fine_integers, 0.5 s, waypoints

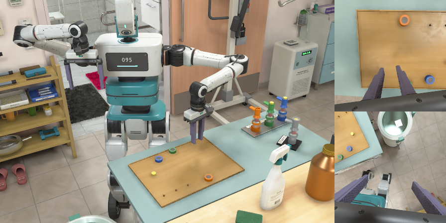R 320 -160 361, 0 0 -100, 1 -100 0, 128. L 364 338 108, -1 0 -100, 68 -73 -1, 35. Base. Camera 1713 281 1030, -87 -5 -50, -5 100 -2
32046,-16001,36076,-31401,-151,-29,12800,36418,33784,10820,-29214,-11428,107,3474,0,0,0

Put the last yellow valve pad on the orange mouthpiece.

32055,-16005,36069,-31390,-150,-11,12800,47722,18176,6608,-29841,-9935,0,3474,-2,-3,1
